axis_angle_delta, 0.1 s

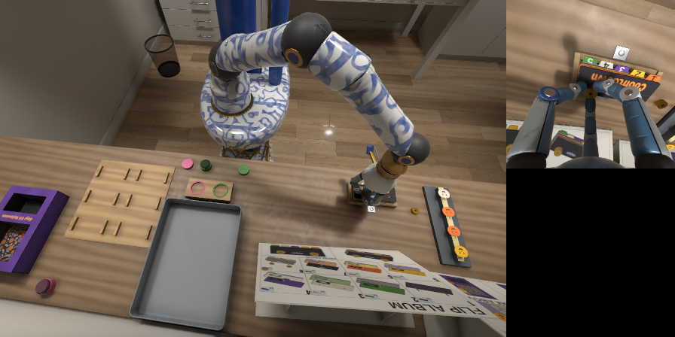R 360 469 53, 0 -1 -100, 31 95 -1, 18, tips 0 -15 146, 14 5 146, -19 10 147. Base. Camera 682 168 746, -47 -8 -88, -12 99 -2

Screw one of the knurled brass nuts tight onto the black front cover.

position: 0.0 0.0 0.0; rotation: -0.07 -0.12 -0.99 0.2; gripper: 2.1; thumb: 0.0 -0.3 0.0; index: 0.1 0.2 0.0; middle: -0.2 0.0 0.0
base: 0.0 0.0 0.0
